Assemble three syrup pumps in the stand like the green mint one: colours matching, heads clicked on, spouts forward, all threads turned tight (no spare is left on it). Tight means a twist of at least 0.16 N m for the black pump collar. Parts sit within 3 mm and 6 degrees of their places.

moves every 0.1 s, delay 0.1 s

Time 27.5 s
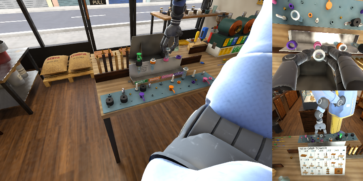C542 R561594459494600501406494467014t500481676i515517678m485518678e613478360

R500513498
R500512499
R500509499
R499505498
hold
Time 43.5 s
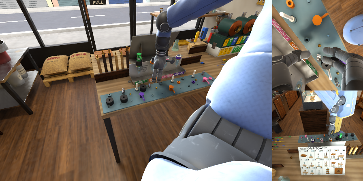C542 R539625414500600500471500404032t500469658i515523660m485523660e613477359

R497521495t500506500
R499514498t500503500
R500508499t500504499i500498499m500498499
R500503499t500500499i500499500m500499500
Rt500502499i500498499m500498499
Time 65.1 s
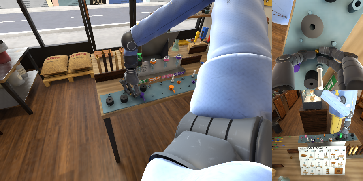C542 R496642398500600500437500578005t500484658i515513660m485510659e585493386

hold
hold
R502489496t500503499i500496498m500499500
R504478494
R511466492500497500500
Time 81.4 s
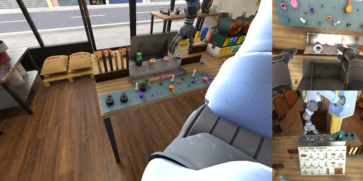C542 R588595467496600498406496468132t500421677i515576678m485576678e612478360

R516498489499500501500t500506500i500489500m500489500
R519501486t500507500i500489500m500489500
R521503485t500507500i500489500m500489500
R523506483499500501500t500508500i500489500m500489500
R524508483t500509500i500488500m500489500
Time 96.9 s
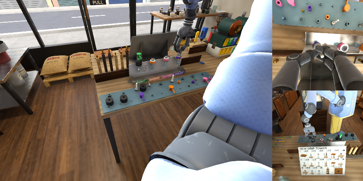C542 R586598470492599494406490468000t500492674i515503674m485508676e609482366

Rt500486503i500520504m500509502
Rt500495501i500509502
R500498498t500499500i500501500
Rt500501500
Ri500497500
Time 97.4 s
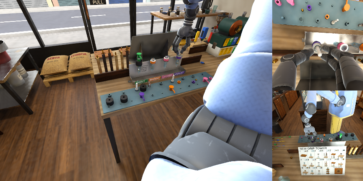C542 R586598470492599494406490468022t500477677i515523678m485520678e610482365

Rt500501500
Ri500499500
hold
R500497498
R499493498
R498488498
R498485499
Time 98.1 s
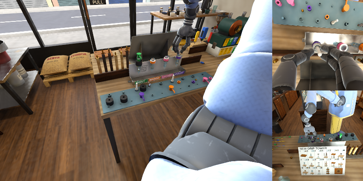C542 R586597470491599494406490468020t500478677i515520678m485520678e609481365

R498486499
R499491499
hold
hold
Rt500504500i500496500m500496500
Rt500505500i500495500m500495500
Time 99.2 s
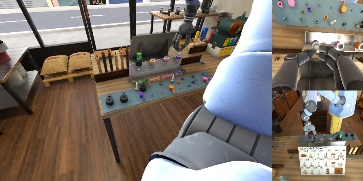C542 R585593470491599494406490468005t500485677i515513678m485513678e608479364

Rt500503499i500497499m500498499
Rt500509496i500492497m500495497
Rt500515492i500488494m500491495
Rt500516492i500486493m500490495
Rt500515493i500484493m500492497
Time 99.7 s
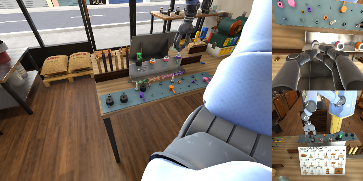C542 R585593470491599494406490468000t500490676i515512678m485505676e608479364

hold
hold
hold
hold
hold
R501498498
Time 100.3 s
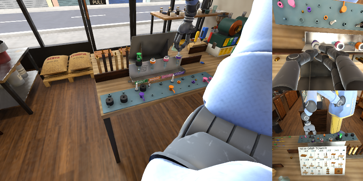C542 R585593470491599494406490468000t500491675i515512678m485502675e608479364

hold
R501498498
R501499499
R501503499
R501509498
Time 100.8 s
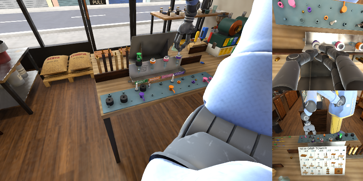C542 R586593470491599494406490468000t500491675i515512678m485502675e608479364

R500514498
R500517499
R499513499t500513494i500489496
R498504499m500493497
hold
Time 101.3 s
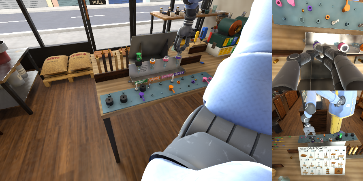C542 R586598470492599494406490468000t500493674i515502674m485503675e609482366

Rt500513494
hold
hold
R498501498t500511495i500497499m500495498
R498499498t500501498i500506501m500504500
Rt500489501i500515503m500514502
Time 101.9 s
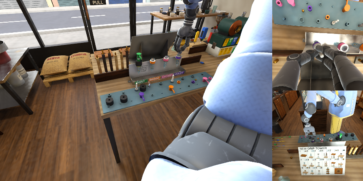C542 R586598470492599494406490468000t500493675i515502675m485503675e609482366

Rt500486502i500518503m500517502
Ri500519504m500513502
Rt500494501i500513502
Ri500504501
R500498498i500499500
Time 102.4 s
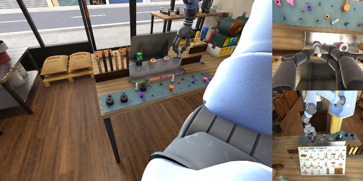C542 R586598470492599494406490468020t500479676i515523678m485520678e610482365

hold
hold
R499494499
R498489500
R498487500
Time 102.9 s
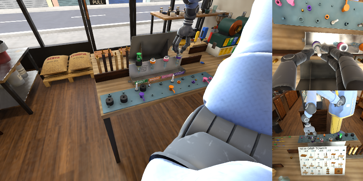C542 R586597470491599494406490468020t500478676i515521678m485520678e609481365

R499488499
R500492499
hold
hold
Rt500504500i500496500m500497500
Ri500495500m500496500
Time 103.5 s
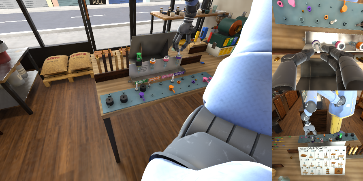C542 R585594470491599494406490468020t500478676i515521678m485520678e608480365

Rt500504500i500495500
Rt500504500i500495500m500496500
Rt500504500i500495500m500496500
Rt500504500i500495500m500496500
Rt500504500i500495500m500496500
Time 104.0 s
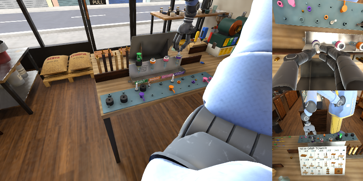C542 R585594470491599494406490468007t500485676i515514678m485515678e608480365

Rt500499500i500499499m500496500
Rt500499500i500500499m500496500
Rm500496500
Rt500504498i500497499m500499499
Rt500509497i500493498m500496498
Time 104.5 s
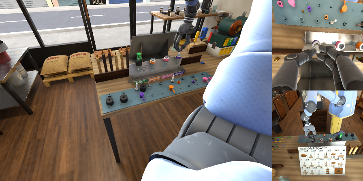C542 R585594470491599494406490468003t500485677i515513678m485509678e608480365

hold
Ri500493498
Ri500491497m500498499
hold
Rt500506497i500490496m500498499
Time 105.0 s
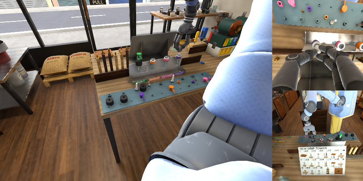C542 R585594470491599494406490468000t500489676i515512678m485505676e608480365

Rt500507497
hold
R500498498i500490496
R501498497t500508497i500489496m500498500
hold
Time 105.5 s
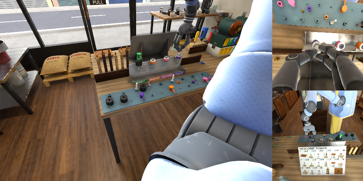C542 R585594470491599494406490468000t500489676i515511678m485504675e608480365

R501498497m500498499
R501503498t500509496i500488495m500497499
R500508498i500487495
R500512498t500510496m500497499
R500514498t500510496i500485494m500495498
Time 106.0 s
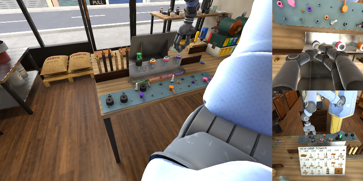C542 R586595470491599494406490468000t500490675i515511678m485503676e609480365

R500512499t500512495i500485493m500494497
Rt500513494i500491496
Rm500493497
hold
hold
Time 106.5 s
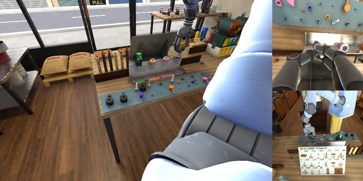C542 R586598470492599494406490468000t500493674i515502674m485503675e609482366

R498501498i500495498
R498500498t500506497i500501500m500499499
R497499499t500494500i500511502m500509501
Rt500486502i500518503m500516502
Rt500485503i500519504m500515503
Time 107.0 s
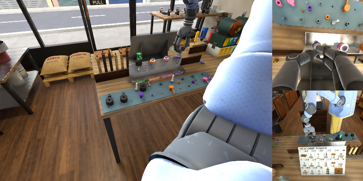C542 R586598470492599494406490468000t500490674i515504674m485508676e609482365

Rt500490502i500519504
R500499498t500497501i500508502
Ri500501500
Ri500498500m500501500
hold
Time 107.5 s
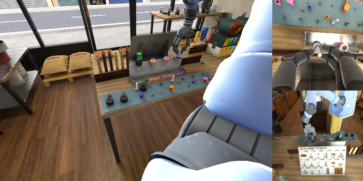C542 R586598470491599494406490468021t500478677i515523678m485520678e610482365

hold
R499491498i500499500
R500483498
R500478498
R500479498
R500486499
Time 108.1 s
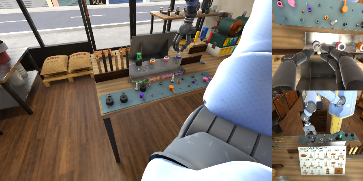C542 R586593470491599494406490468020t500478677i515521678m485520678e609479364

hold
hold
R500499498
hold
hold
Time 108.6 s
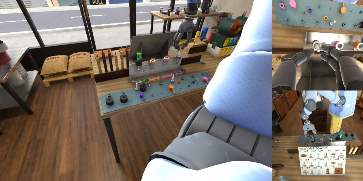C542 R586590470491599494406490468020t500478677i515521678m485520678e607478364

R500498497
hold
hold
hold
Rt500496501i500503501m500504501
Rt500480506i500520505m500520505
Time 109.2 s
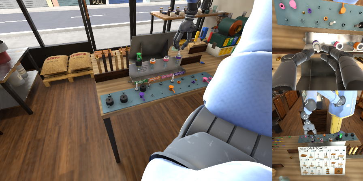C542 R586590470491599494406490468020t500478677i515521678m485521678e608478363

Rt500458506i500544505m500544505
Rt500442499i500554500m500553500
Rt500455495i500548495m500548495
Ri500530494m500530494
Rt500488496i500514496m500514496
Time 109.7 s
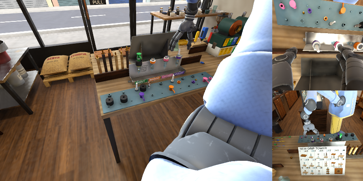C542 R586590470491599494406490468144t500416679i515582681m485582681e608478363

hold
hold
R502496495t500509500i500494500m500494500
R505495491t500512500i500488500m500488500
R510497487500503500500t500511500i500489500m500489500
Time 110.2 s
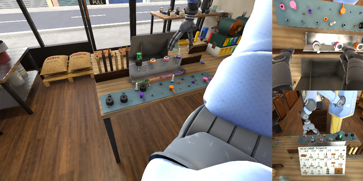C542 R587590469492599494406490468149t500415677i515586679m485586679e608478363

R513501483501507500500t500508499i500490499m500490499
R517506478501512499500t500506500i500489500m500489500e526508486
R519508475500515499500t500505500i500489500m500489500e527508484
R521511473500519498500t500506500i500488500m500488500e524503481
R522514472500523498500t500507500i500489500m500489500e525505479
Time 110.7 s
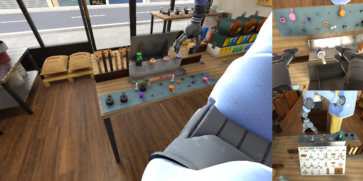C542 R594593459492600497401491486118t500427677i515567678m485567678e620479354

R522516471500526498500t500507500i500489500m500488500e528511479
R521518472500526498500t500508500i500488500m500488500e530517482
R521521473500526497500t500508500i500488500m500488500e527518484
R520523474500527497500t500509500i500488495m500488494e524518487
R518525476499527498500t500509500i500488489m500488488e521519489
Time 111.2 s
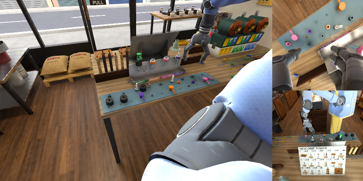C542 R606604445495600501406495532087t500439677i515549678m485549678e635483342

R517526478499526498500t500509499i500487483m500487483
R515529481499524498500t500509499i500489487m500489488
R513530483499522498500t500512491i500490493m500490494
R510530486499518498500t500512487i500490499m500491499
R507528489499514498500t500512485i500495500m500494500
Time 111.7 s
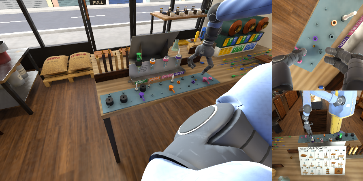C542 R614619436499600500428499570051t500456671i515530660m485529660e645492336

R505524493500509499500t500511490i500495500m500495500
R502521496500505500500t500508495i500496500m500496500
R501517497t500506499
R500513498t500505500
R500509498t500507500
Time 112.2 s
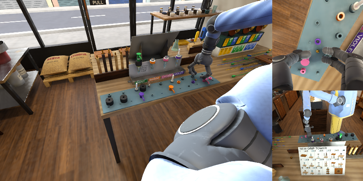C542 R616631433500600500437500578029t500471659i515522660m485522660e647498337

R500505499t500504499i500498499m500498499
R500501499t500503500i500499500m500500499
Rt500502499i500497499m500498499
Rt500501500i500501500m500501500
Ri500501500
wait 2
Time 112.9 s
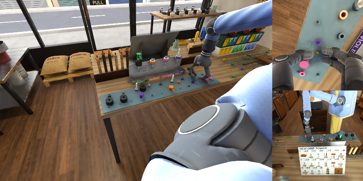C542 R616634433500600500437500578022t500477658i515521660m485522660e647499338

hold
hold
hold
R500499500
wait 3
R500504499
R500510500
